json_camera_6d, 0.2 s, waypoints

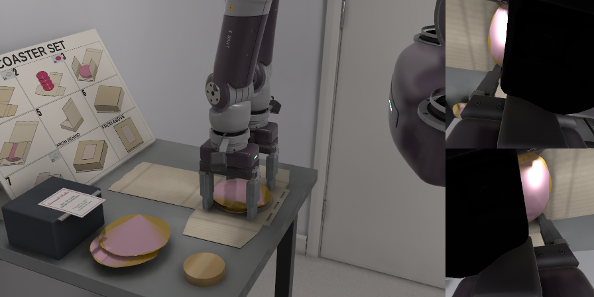R 57 63 1005, 1 92 40, -92 -15 36, 75. L 13 105 908, 1 91 41, 92 15 -36, 77. Base. Camera 1340, 0 -91 -42
{"right": {"position": [0.057, 0.063, 1.005], "rotation": [-0.394, 0.371, -0.841, -0.919, -0.150, 0.364], "gripper": 0.075}, "left": {"position": [0.013, 0.105, 0.908], "rotation": [0.389, -0.380, 0.839, 0.921, 0.152, -0.358], "gripper": 0.077}, "base": [0.000, 0.000, 0.000]}

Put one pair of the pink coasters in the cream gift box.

{"right": {"position": [0.058, 0.061, 1.006], "rotation": [-0.387, 0.372, -0.844, -0.922, -0.147, 0.358], "gripper": 0.088}, "left": {"position": [0.011, 0.104, 0.906], "rotation": [0.389, -0.385, 0.837, 0.921, 0.154, -0.357], "gripper": 0.087}, "base": [0.000, 0.000, 0.000]}
